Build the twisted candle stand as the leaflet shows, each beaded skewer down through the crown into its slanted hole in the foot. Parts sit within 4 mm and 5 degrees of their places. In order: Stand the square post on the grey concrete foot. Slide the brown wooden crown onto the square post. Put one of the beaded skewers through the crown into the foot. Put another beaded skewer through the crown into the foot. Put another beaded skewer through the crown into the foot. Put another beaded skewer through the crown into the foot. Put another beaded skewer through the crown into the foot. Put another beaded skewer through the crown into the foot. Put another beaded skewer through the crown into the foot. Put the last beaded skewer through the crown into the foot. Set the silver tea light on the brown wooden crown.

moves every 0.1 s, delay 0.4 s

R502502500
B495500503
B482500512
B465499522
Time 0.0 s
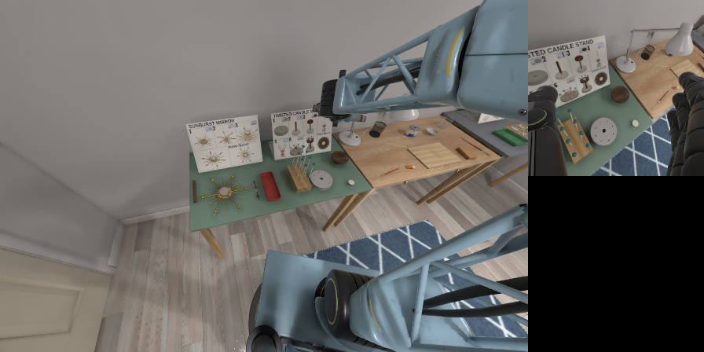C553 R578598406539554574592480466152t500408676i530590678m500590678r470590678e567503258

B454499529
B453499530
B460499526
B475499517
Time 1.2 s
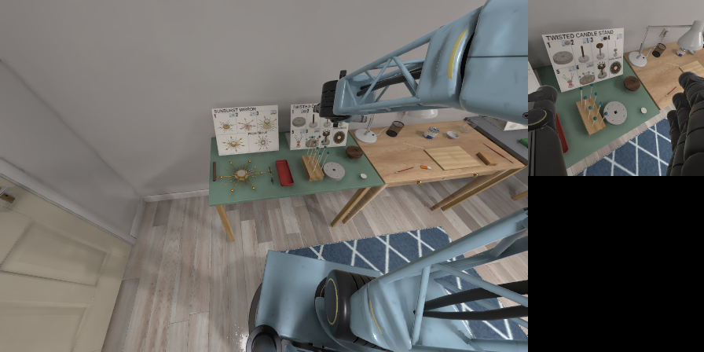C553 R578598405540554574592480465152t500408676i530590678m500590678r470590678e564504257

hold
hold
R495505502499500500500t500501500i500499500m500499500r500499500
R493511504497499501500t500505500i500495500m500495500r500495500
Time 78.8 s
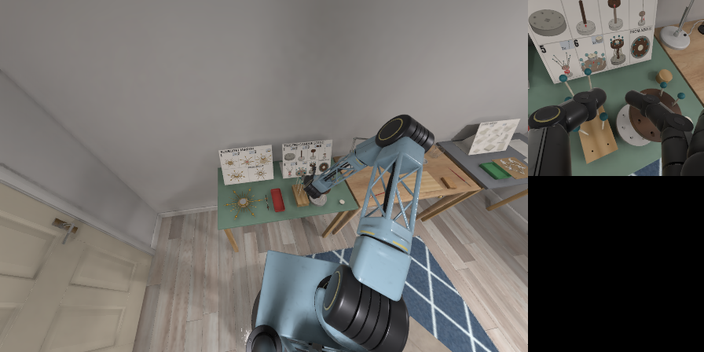C553 R582745429522561576597494477025t500475676i530623659m500523678r470624657e615598359

R497508498
R500504500501500500500
hold
hold
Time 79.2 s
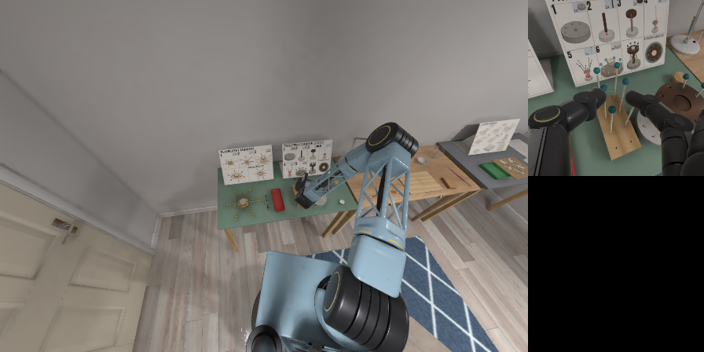C553 R569746424519552583598500478025t500475676i530623659m500523678r470624657e612609363

hold
R501505500
R501508501
R501513501
R501515502
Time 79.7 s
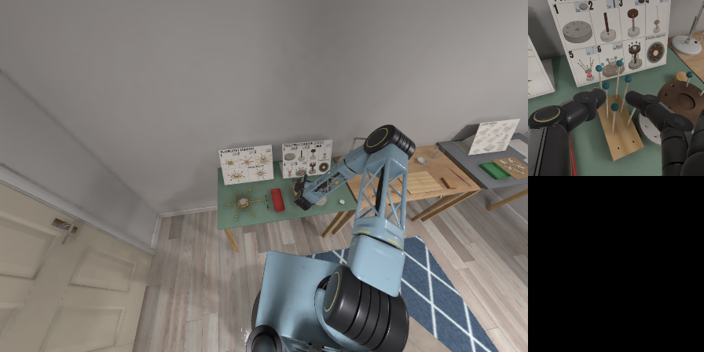C553 R569747424519552584598500478025t500475676i530623659m500523678r470624657e612610363

R501517501
R500516501t500502500i500502498m500498500
R500512500500501500500t500503499i500501499m500497499
R500508499t500506498i500499501m500491497r500497503
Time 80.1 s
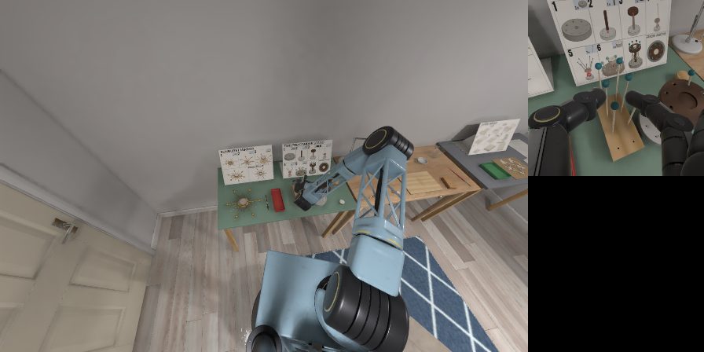C553 R569750424519552584598500478025t500475676i530623659m500523678r470624657e612614364

R501504500t500501500i500502498m500499500r500500499
Rt500503499i500501499m500496499r500499501
Rt500498501i500503497m500504502r500502498
Rt500500501m500501501
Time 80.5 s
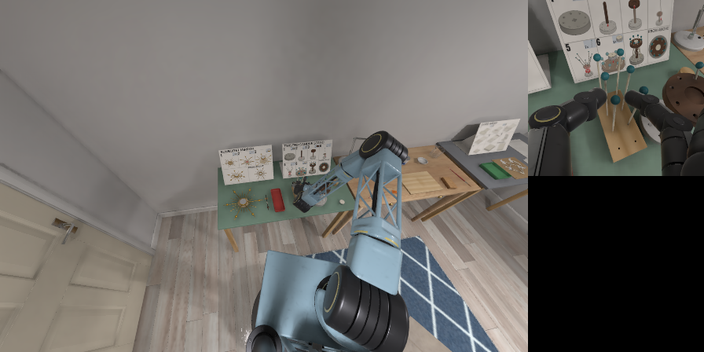C553 R569755424519551584598500478022t500476676i530622659m500521678r470624657e611618365

Rt500503501m500498501
hold
Rt500505500m500496500
Rt500505500m500495500
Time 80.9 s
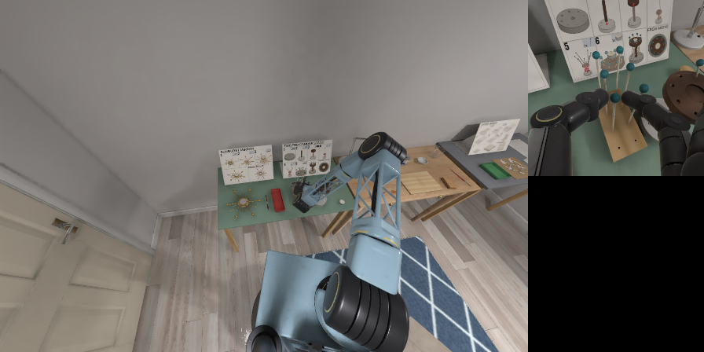C553 R569756424519551583597500477016t500478675i530621660m500518677r470625657e611619365

Rt500501500m500499500
Rt500504498i500502498m500492497r500502498
Rt500509496i500499501m500485493r500499501
Rt500513494i500495504m500480490r500495504
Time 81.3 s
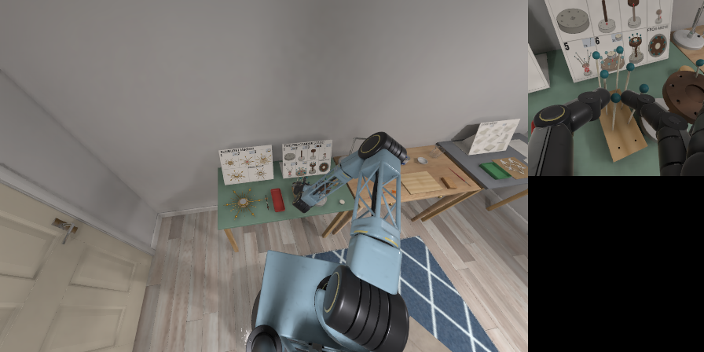C553 R569756424519552583597500477012t500481676i530621660m500516678r470621660e611619365

Ri500493506m500481492r500493506
Rt500513495i500492506m500481492r500492506
Ri500493505r500493505
Ri500496503r500496503
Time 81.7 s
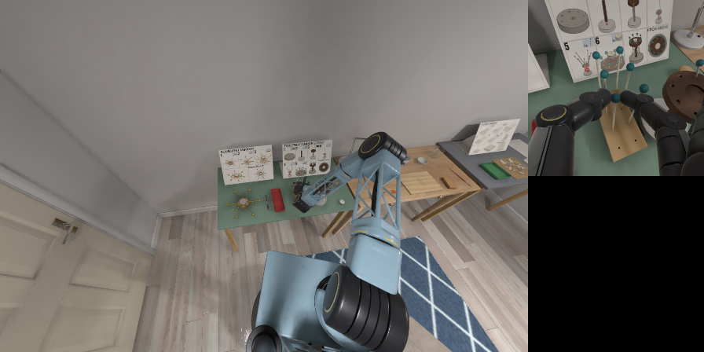C553 R569756424519552583597500477008t500483676i530619662m500514677r470619662e611619365

hold
R500498500
R500493500
R501483500t500512495i500499500r500499500
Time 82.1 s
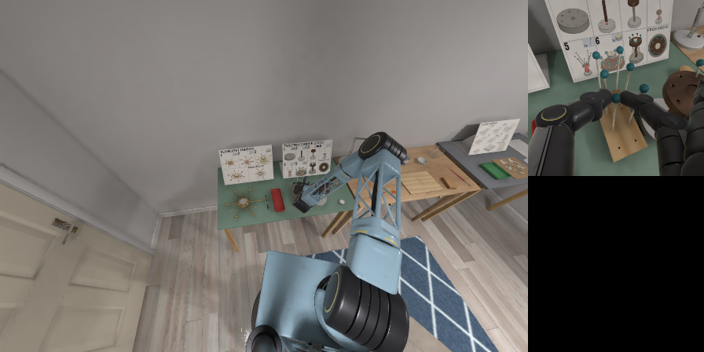C553 R569756424519552583597500477008t500483675i530608670m500514677r470608670e611619365

R501472500
R501460500
R501453500i500495503r500495503
R501449500i500493504r500493504
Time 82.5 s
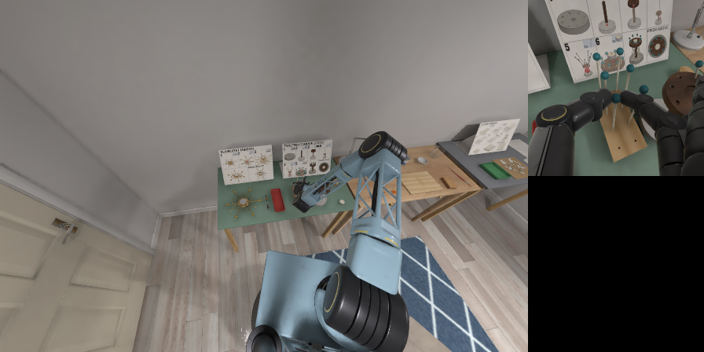C553 R569754424519551584597500477008t500483675i530609670m500514677r470609670e611616364

R500446500
R501444501500499500500
R501443501i500497501r500497501
R502446501499499500500
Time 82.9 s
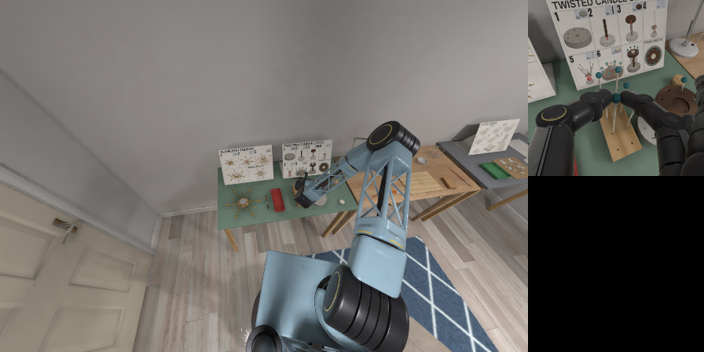C553 R569737424519551584597500477008t500483675i530605672m500514677r470605672e612598360

R501449504499498499500i500497501r500497501
R504459510497495497500i500497501r500497501
R507471516495492496500
R511483522493489494500
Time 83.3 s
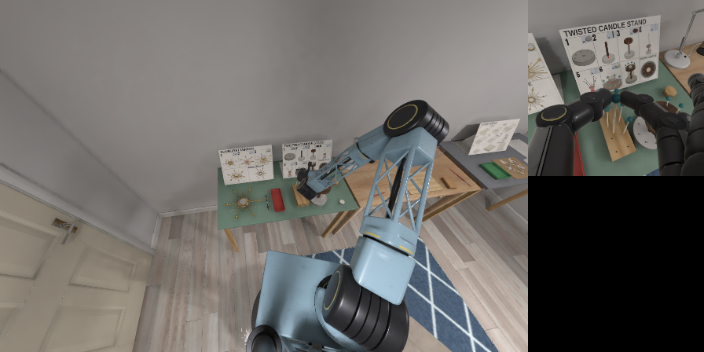C553 R569717424519551584598500478008t500483675i530600674m500514677r470600674e612581354

R512492527491486493500
R513497530490485492500
R512498530490484492500
R512497530490484492500
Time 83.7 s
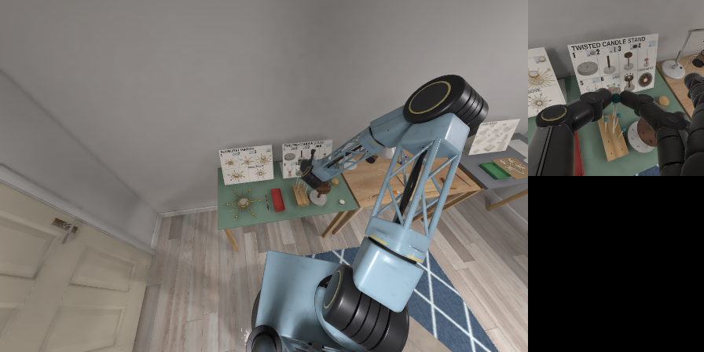C553 R571698429514555582599495486008t500483675i530596676m500514677r470596676e610559342

R513497529490484491500
R513500527491486492500
R512505522492488494500
R512511514494491495500
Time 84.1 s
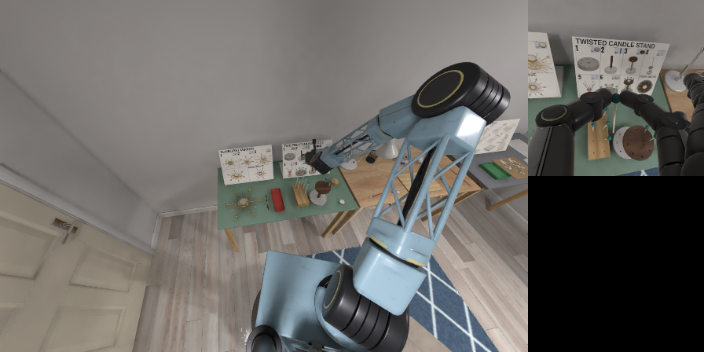C553 R574697439506563578599484506008t500483675i530595676m500514677r470595676e607555339

R512517506496495497500
R511523499498498499500
R511526495
R511527493
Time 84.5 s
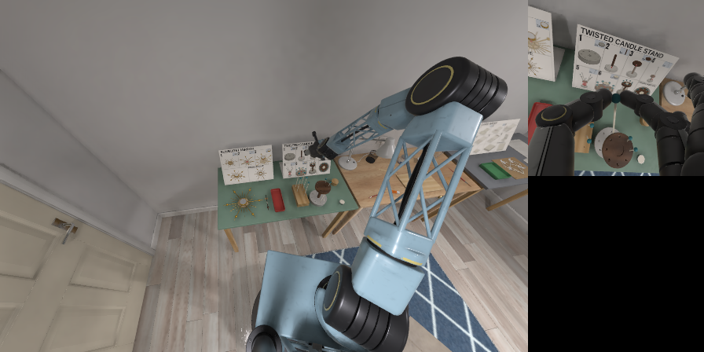C553 R578697450498572570593475527008t500483675i530595676m500514677r470595676e603553340

R510525494
R508521495
R505515497
R504509497
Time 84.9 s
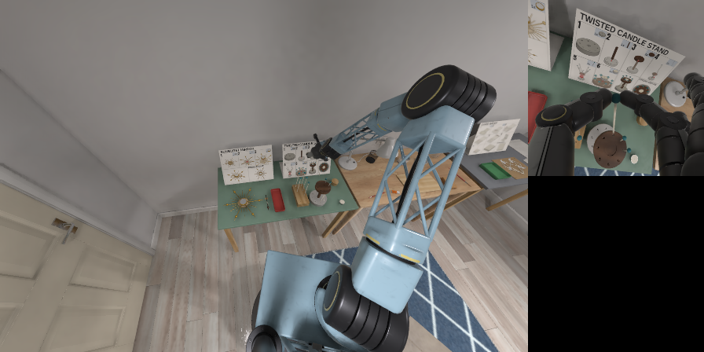C553 R583705450497574567591474533008t500483675i530595676m500514677r470595676e606558343

hold
hold
hold
hold
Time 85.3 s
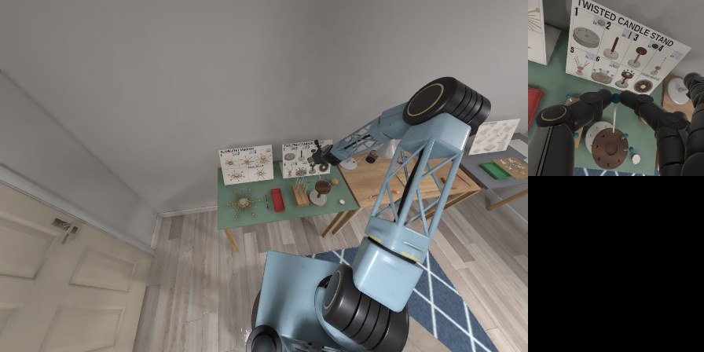C553 R586714448497574567591474533008t500483675i530595676m500514677r470595676e612565345

hold
R500501501
hold
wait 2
R501503500
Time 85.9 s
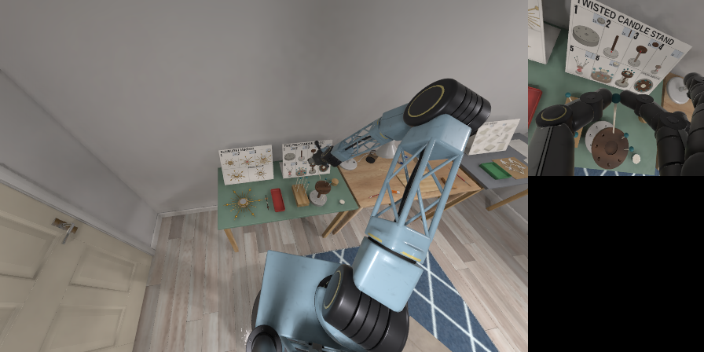C553 R586714448497574567591474533008t500483675i530595676m500514677r470595676e612565345

R502505501
R502508502
R503509501
R503509500
